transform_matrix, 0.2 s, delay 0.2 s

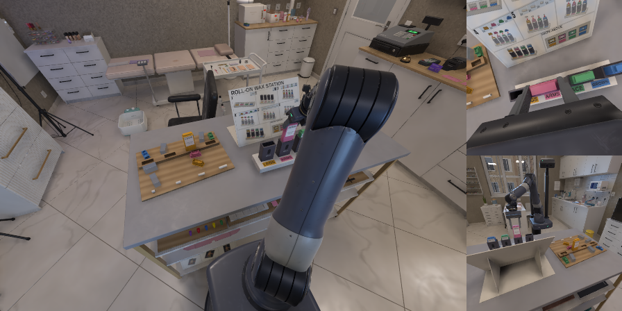R 524 -309 1098, 47 1 -88, 1 -100 0, 53. Base. Head -18 48. Camera 16 127 1575, 64 -21 -74, -32 -95 0
matrix: 0.882 0.011 0.470 0.524 0.009 -1.000 0.005 -0.309 0.470 0.000 -0.883 1.098; gripper: 0.053
base: 0.000 0.000 0.000
head: -0.322 0.831

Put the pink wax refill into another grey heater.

matrix: 0.882 0.010 0.471 0.524 0.008 -1.000 0.006 -0.309 0.471 -0.001 -0.882 1.051; gripper: 0.044
